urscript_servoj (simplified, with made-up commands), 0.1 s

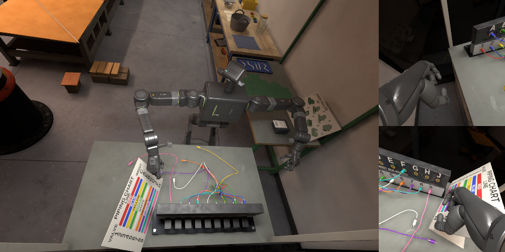R joints 93 86 -90 106 89 -50 35, 464 -396 1054, 5 35 -93, 99 -13 0, 14, tips 18 27 106, 17 68 107, 7 43 74, -10 40 66, -21 40 59. L joints 92 98 -88 117 88 -52 38, 398 403 1055, 6 -35 -93, -98 -18 0, 15, tips 17 -26 106, 17 -67 108, 7 -44 74, -10 -41 66, -22 -40 59. Torso joints 335. Base. Camera 818 -396 2057, -56 14 -81, 3 99 15
right: servoj([1.6242, 1.4960, -1.5669, 1.8420, 1.5522, -0.8804, 0.6155])
right: rq_move(218)
right: set_thumb([0.018, 0.027, 0.106])
right: set_index([0.017, 0.068, 0.107])
right: set_middle([0.007, 0.043, 0.074])
right: set_ring([-0.010, 0.040, 0.066])
right: set_little([-0.021, 0.040, 0.059])
left: servoj([1.6100, 1.7028, -1.5376, 2.0469, 1.5274, -0.8992, 0.6682])
left: rq_move(216)
left: set_thumb([0.017, -0.026, 0.106])
left: set_index([0.017, -0.067, 0.108])
left: set_middle([0.007, -0.044, 0.074])
left: set_ring([-0.010, -0.041, 0.066])
left: set_little([-0.022, -0.040, 0.059])
set_torso([0.335])
set_base([0.000, 0.000, 0.0000])

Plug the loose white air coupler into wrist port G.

right: servoj([1.6063, 1.4520, -1.5592, 1.7891, 1.6854, -0.8761, 0.4084])
right: set_ring([-0.010, 0.041, 0.066])
left: rq_move(215)
